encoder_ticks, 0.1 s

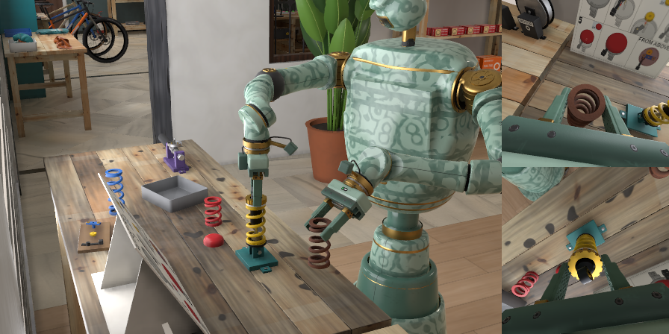R joints 95 5 -94 51 125 -106 117, 587 -59 179, 1 -2 -100, 61 79 -1, 53. L joints 64 42 -71 107 44 -70 -103, 599 157 167, 78 -18 -60, -23 -97 -1, 51. Torso joints 387. Base. Camera 1531 946 745, -64 -69 -33, -73 68 -1
3124,2109,978,2632,3467,846,3381,53,2771,2525,1241,3262,2549,1248,876,51,387,0,0,2048

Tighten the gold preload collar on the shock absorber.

3137,2108,946,2632,3491,863,3598,43,2772,2526,1241,3265,2549,1245,877,41,387,0,0,2048
